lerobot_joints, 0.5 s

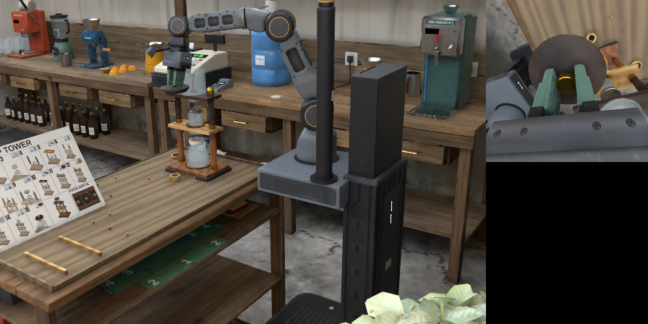R joints -27 16 80 10 77 125, 478 245 409, 4 20 -98, 98 -18 0, 22. Torso joints 575. Base. Camera -890 1695 833, 56 -75 -34, -81 -59 -4
{"j1.pos": -26.7, "j2.pos": 16.0, "j3.pos": 79.6, "j4.pos": 9.7, "j5.pos": 77.4, "j6.pos": 125.2, "grip.pos": 24, "t1.pos": 574.8, "forward.pos": 0.0, "left.pos": 0.0, "turn_left.pos": 0.0}

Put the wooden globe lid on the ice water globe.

{"j1.pos": -12.7, "j2.pos": 13.9, "j3.pos": 72.5, "j4.pos": 10.8, "j5.pos": 89.3, "j6.pos": 113.1, "grip.pos": 0, "t1.pos": 574.8, "forward.pos": 0.0, "left.pos": 0.0, "turn_left.pos": 0.0}
